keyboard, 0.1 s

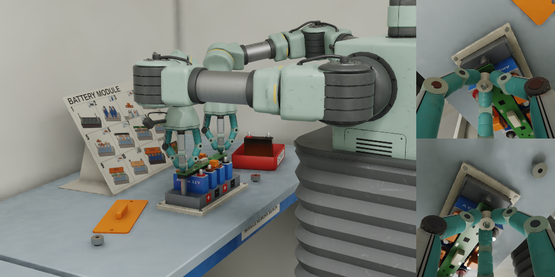R 25 411 1634, 0 100 0, 87 0 -49, 14, tips 0 -14 146, 13 8 146, -13 7 146. L -72 412 1463, 0 100 -1, -87 1 50, 14, tips 0 14 146, 14 -8 146, -13 -8 146. Base. Camera 1392, -1 23 97, 100 2 0

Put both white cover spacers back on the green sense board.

R> f2 x14 thumb 0 -1 1 middle 1 1 0 L> f3 x14
